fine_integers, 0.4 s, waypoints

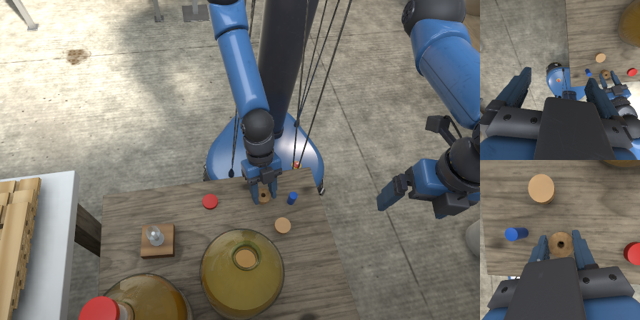R 452 -70 46, 40 17 -90, 39 -92 0, 41. L 577 166 315, 0 0 -100, -10 -99 0, 94. Base. Camera 788 -164 818, -50 3 -87, -2 100 5
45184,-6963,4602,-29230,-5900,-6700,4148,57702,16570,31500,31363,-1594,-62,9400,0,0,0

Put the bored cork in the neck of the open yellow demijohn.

50258,-8321,17725,-29351,-5189,-6811,3156,57674,16566,31516,31364,-1594,-58,9400,9,-6,0
